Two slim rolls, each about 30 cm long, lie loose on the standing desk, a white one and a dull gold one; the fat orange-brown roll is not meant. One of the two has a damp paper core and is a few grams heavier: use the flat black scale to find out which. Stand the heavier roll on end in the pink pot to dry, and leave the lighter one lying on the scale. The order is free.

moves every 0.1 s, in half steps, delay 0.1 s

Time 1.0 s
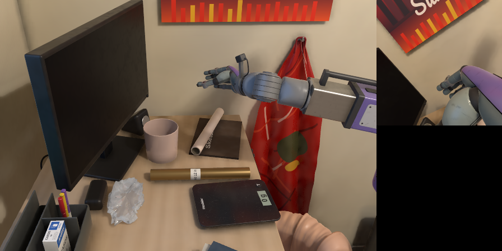C530 R512608498410533529530499595065t515508622i521587623m504590623r488589619l472590604e574598454

R496562448510482469500t500502500
R496562450510480467500t500503500m500498500
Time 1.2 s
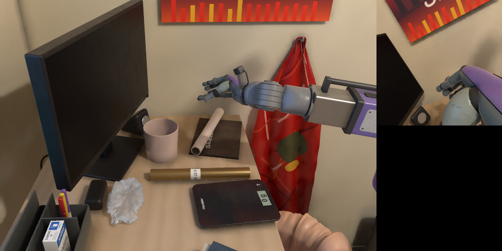C530 R511615492413542525523492597063t515508622i521586623m504587623r488586620l472588605e575602450

R496562450510480467500t500510499i500496500m500496499
R496562450510482467500t501524496i499488500m500492499
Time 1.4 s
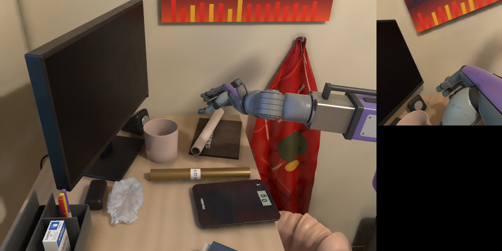C530 R511622486417551520515485598061t515510622i521585623m504586623r488585620l472587605e576605447

R496566450510482467500t500499500i500501500m499500500
R496568448510482467500m500503501
